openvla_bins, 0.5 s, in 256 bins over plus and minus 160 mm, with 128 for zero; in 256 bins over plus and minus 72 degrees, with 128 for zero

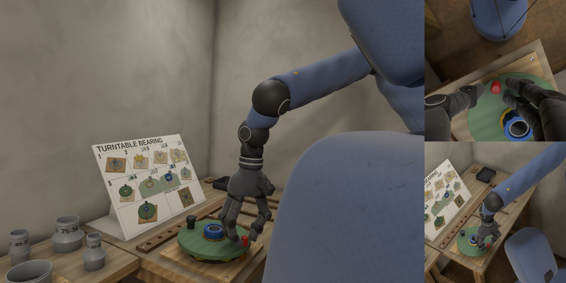R 83 241 729, -7 99 12, -88 -1 -47, 30, tips 0 -27 176, 15 26 179, -15 24 178. Base. Camera 417, 4 -99 -15

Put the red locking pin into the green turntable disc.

131 71 120 128 128 128 135 128 111 128 128 145 128 128 145 128 128 128 128
